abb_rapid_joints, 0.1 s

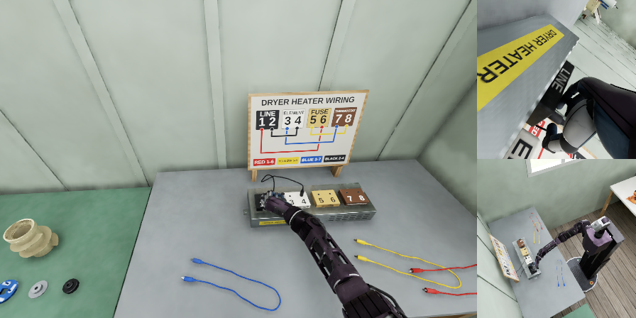R joints 22 20 -23 57 -43 28 -21, 626 -157 917, 99 -7 -14, 7 100 0, 14, tips 13 20 91, 14 57 92, 5 37 56, -9 35 49, -18 33 45. Torso joints 810. Base. Head -3 42. Camera 135 -7 1538, 74 -4 -67, -5 -100 0
MoveAbsJ [22.0,20.0,-23.1,56.5,-42.7,27.7,-20.8], vmax, fine, tool0;
g_MoveTo 14.4;
Set_thumb [13.1,19.6,90.9];
Set_index [14.4,56.6,91.8];
Set_middle [5.2,36.7,56.2];
Set_ring [-8.7,35.2,49.3];
Set_little [-18.2,33.5,44.7];
Set_torso [810.3];
Set_base [0.0,0.0,0.0];
Set_head [-3.2,42.1];

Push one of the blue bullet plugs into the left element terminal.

MoveAbsJ [22.0,20.0,-23.0,56.5,-42.7,27.8,-20.9], vmax, fine, tool0;
g_MoveTo 13.0;
Set_thumb [13.8,21.2,90.7];
Set_index [14.2,57.3,91.1];
Set_middle [5.2,36.7,61.2];
Set_ring [-8.7,33.6,53.7];
Set_little [-18.3,33.6,47.4];
